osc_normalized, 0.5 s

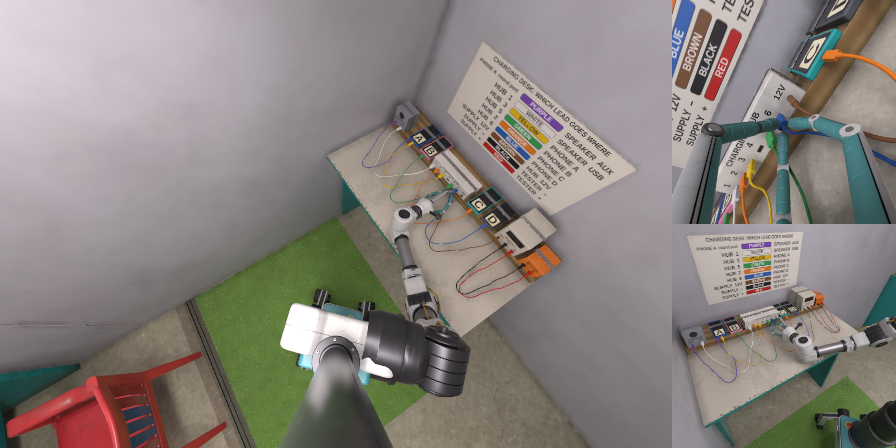R 703 -349 57, 70 -69 -20, -14 14 -98, 13, tips 0 -13 200, 12 6 199, -11 5 200. Base. Camera 30 8 1142, 35 9 -93, 24 -97 0

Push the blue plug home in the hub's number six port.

[0.011, -0.003, -0.009, 0.000, 0.000, 0.000, 1.00, 0.000, 0.069, 0.000, -0.049, -0.026, 0.000, 0.054, -0.036, -0.002, 0.000, 0.000, 0.000]
